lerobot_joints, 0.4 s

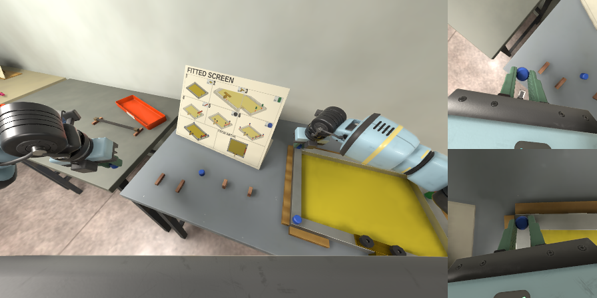R joints 87 48 -74 87 -122 72 48, 616 -333 40, 38 -5 -92, -14 -99 0, 23. L joints 99 74 -75 133 -110 87 68, 428 333 159, 36 7 -93, 17 -99 -1, 22. Torso joints 455. Base. Head 0 48. Camera 163 0 518, 67 0 -74, 0 -100 0
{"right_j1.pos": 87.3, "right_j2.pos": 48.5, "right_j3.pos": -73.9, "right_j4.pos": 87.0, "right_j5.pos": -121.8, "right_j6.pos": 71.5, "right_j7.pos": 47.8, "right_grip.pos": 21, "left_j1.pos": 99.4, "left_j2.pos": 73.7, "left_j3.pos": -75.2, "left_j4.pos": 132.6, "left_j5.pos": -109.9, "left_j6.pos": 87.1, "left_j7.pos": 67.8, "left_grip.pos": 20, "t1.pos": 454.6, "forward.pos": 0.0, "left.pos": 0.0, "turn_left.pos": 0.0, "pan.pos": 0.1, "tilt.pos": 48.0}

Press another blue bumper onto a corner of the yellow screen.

{"right_j1.pos": 87.2, "right_j2.pos": 48.5, "right_j3.pos": -73.8, "right_j4.pos": 87.1, "right_j5.pos": -121.8, "right_j6.pos": 71.5, "right_j7.pos": 47.9, "right_grip.pos": 38, "left_j1.pos": 99.3, "left_j2.pos": 73.7, "left_j3.pos": -75.3, "left_j4.pos": 132.5, "left_j5.pos": -109.9, "left_j6.pos": 87.1, "left_j7.pos": 67.8, "left_grip.pos": 0, "t1.pos": 454.7, "forward.pos": -0.1, "left.pos": -0.1, "turn_left.pos": 0.0, "pan.pos": 0.2, "tilt.pos": 48.1}
